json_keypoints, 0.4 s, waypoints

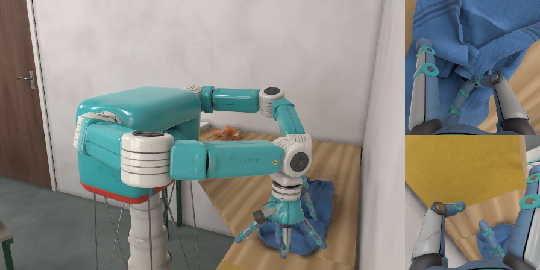R 541 -244 117, -1 -1 -100, -38 93 0, 35, tips 0 -24 123, 96 0 108, 0 24 123, -92 0 112. L 505 75 45, -2 1 -100, -33 -95 -1, 0, tips 0 7 121, 83 0 119, 0 -4 119, -75 0 122. Base. Camera 661 -901 564, -42 87 -28, 90 43 0
{"right": {"points": [541.7, -243.1, 237.2, 551.5, -269.4, 117.3, 530.6, -218.5, 117.1], "thumb": [0.0, -24.3, 123.2], "index": [96.4, 0.0, 108.2], "middle": [0.0, 24.0, 122.9], "ring": [-92.1, 0.0, 112.2]}, "left": {"points": [506.6, 72.9, 164.9, 501.3, 65.1, 44.8, 507.8, 84.0, 45.0], "thumb": [0.0, 7.5, 120.9], "index": [82.9, 0.0, 118.9], "middle": [0.0, -4.0, 118.6], "ring": [-75.1, 0.0, 121.7]}, "base": [0.0, 0.0, 0.000]}

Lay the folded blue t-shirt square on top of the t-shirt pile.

{"right": {"points": [541.8, -243.0, 237.2, 551.5, -269.4, 117.3, 530.6, -218.4, 117.1], "index": [95.8, 0.0, 108.0], "middle": [0.0, 24.4, 123.0], "ring": [-96.0, 0.0, 108.2]}, "left": {"points": [495.9, 74.3, 173.9, 492.9, 65.4, 53.9, 498.9, 84.5, 54.0], "thumb": [0.0, -12.6, 105.6], "index": [85.1, 0.0, 117.6], "middle": [0.0, 21.9, 96.0], "ring": [-75.9, 0.0, 121.7]}, "base": [0.2, 0.0, 0.000]}
